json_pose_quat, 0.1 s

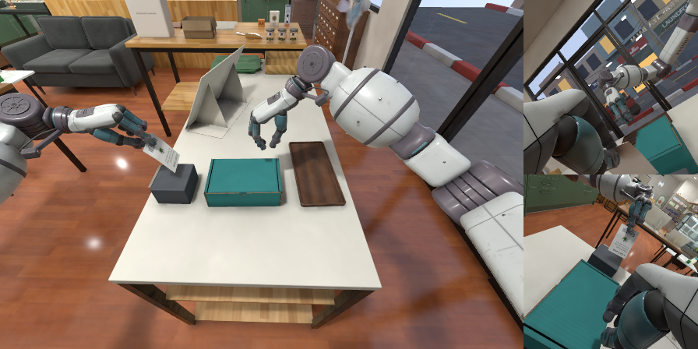R 739 -20 962, 0 0 -100, -1 100 0, 10, tips 21 43 153, 30 73 155, 6 74 155. L 685 320 1009, 19 -60 -78, -14 77 -63, 0, tips 21 -49 153, 25 -65 155, 9 -56 79. Base. Head 0 47. Camera 221 0 1373, 68 0 -73, 0 -100 0
{"right": {"position": [0.739, -0.020, 0.962], "rotation": [0.000, -0.007, 1.000, 0.002], "gripper": 0.010, "thumb": [0.021, 0.043, 0.153], "index": [0.030, 0.073, 0.155], "middle": [0.006, 0.074, 0.155]}, "left": {"position": [0.685, 0.320, 1.009], "rotation": [0.065, -0.099, 0.937, -0.327], "gripper": 0.000, "thumb": [0.021, -0.049, 0.153], "index": [0.025, -0.065, 0.155], "middle": [0.009, -0.056, 0.079]}, "base": [0.000, 0.000, 0.000], "head": [-0.002, 0.822]}

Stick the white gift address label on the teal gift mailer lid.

{"right": {"thumb": [0.021, 0.043, 0.154], "middle": [0.006, 0.073, 0.155]}, "left": {"position": [0.689, 0.295, 1.016], "rotation": [0.088, -0.172, 0.939, -0.284], "thumb": [0.022, -0.055, 0.151], "index": [0.026, -0.059, 0.152], "middle": [0.009, -0.056, 0.078]}, "head": [-0.004, 0.821]}
